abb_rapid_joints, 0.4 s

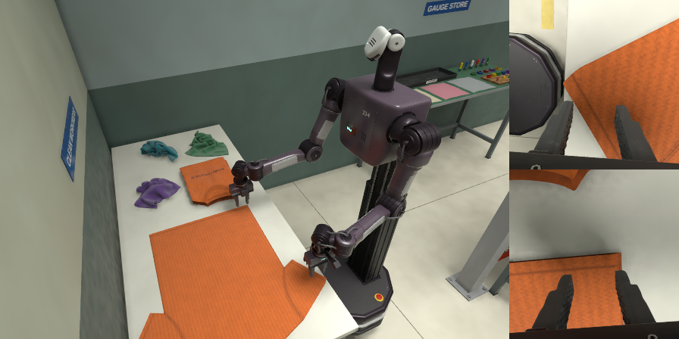R joints 21 -1 1 67 38 -87 -128, 540 -266 846, 0 0 -100, -100 1 0, 41. L joints 0 -4 16 92 -67 -94 -39, 417 231 848, 0 0 -100, 100 0 0, 41. Torso joints 863. Base. Camera 911 842 1921, -30 -74 -60, -92 39 -3
T_ROB_R: MoveAbsJ [20.5,-1.4,1.1,67.5,38.1,-87.2,-127.9], vmax, fine, tool0;
T_ROB_R: g_MoveTo 41.0;
T_ROB_L: MoveAbsJ [0.3,-3.7,16.0,92.5,-66.8,-94.0,-39.4], vmax, fine, tool0;
T_ROB_L: g_MoveTo 40.7;
Set_torso [863.1];
Set_base [0.0,0.0,0.0];

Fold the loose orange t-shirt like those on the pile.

T_ROB_R: MoveAbsJ [21.7,-3.1,3.0,64.0,40.9,-84.0,-131.7], vmax, fine, tool0;
T_ROB_L: MoveAbsJ [0.5,0.3,12.4,89.6,-65.2,-89.8,-37.4], vmax, fine, tool0;
